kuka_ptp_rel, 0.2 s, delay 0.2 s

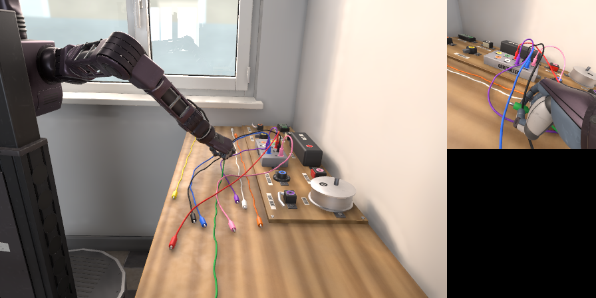R joints 70 132 -118 103 17 -15 130, 124 -631 38, 43 3 -90, 10 -100 1, 0, tips 14 32 88, 15 52 92, 5 38 53, -9 36 47, -18 35 43. Torso joints 613. Base. Camera -790 -745 420, 93 11 -36, 14 -99 3

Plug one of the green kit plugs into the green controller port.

PTP_REL {A1 -14.48, A2 -5.67, A3 10.77, A4 -1.80, A5 0.97, A6 -6.09, A7 -4.30}
GRIP(0.0)
